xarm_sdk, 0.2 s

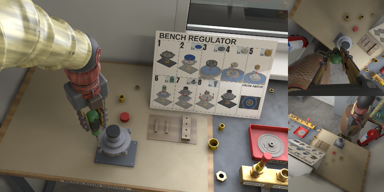R 404 -12 255, 5 4 -100, 63 -77 1, 30. Camera -37 -179 950, 61 4 -79, 7 -100 1
arm.set_servo_cartesian([404.0, -12.0, 255.3, 179.6, -3.7, 39.2])
arm.set_gripper_position(196)

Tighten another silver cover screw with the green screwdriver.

arm.set_servo_cartesian([403.7, -12.6, 255.9, 179.6, -3.6, 18.2])
arm.set_gripper_position(137)
